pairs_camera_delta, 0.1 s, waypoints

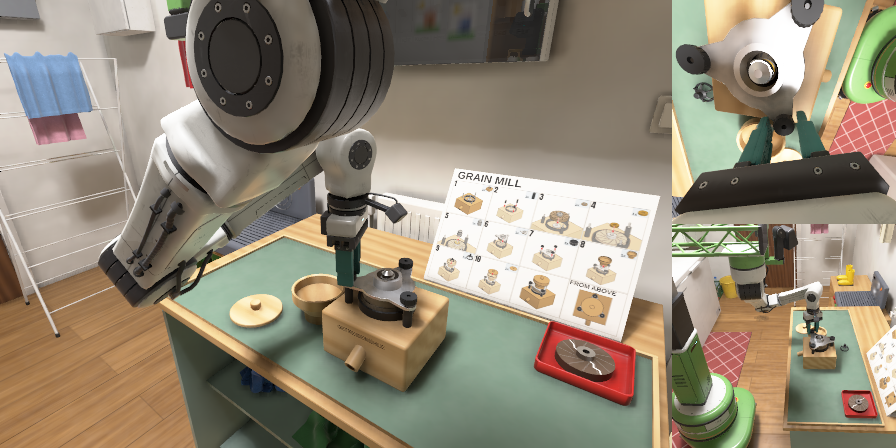R 24 90 683, 3 92 39, -30 37 -88, 36. Camera 516, -3 -92 -38

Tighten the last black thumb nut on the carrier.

position x=+1 y=-1 z=+0 rotation rx=+0.1 ry=+0.7 rz=+0.1 grip=-18
